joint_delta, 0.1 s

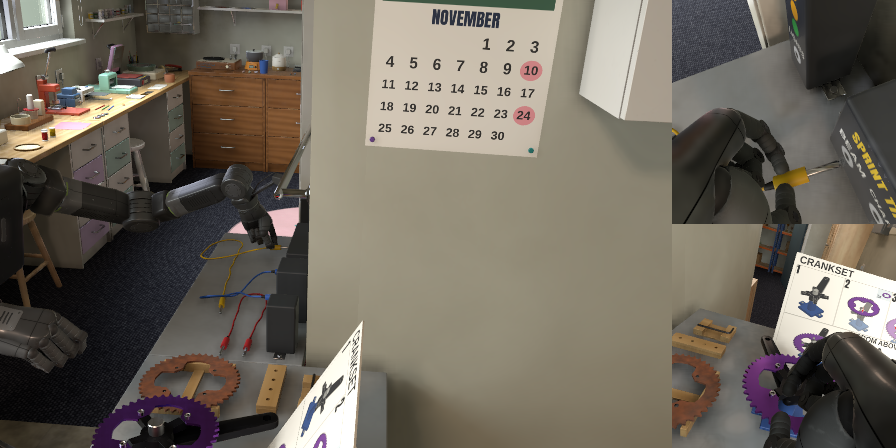R joints 106 103 -85 131 -99 44 -133, 424 -347 1022, 34 38 -86, 94 -13 31, 7, tips 17 31 106, 18 62 108, 6 44 74, -10 40 66, -22 39 60. L joints 58 45 -27 81 33 -100 108, 604 436 872, 38 -32 -87, 1 -94 35, 1, tips 17 -35 106, 20 -58 109, 6 -45 62, -10 -43 55, -22 -42 51. Torso joints 217. Base. Camera 873 -1157 1578, -6 93 -36, 100 8 4

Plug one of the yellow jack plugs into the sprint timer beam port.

R500500500500500500500501t500500500i500500500m500500500r500500500l500500500 L509491494486488497509499t500491495i500510494m500500500r500500500l500500500 B500500500
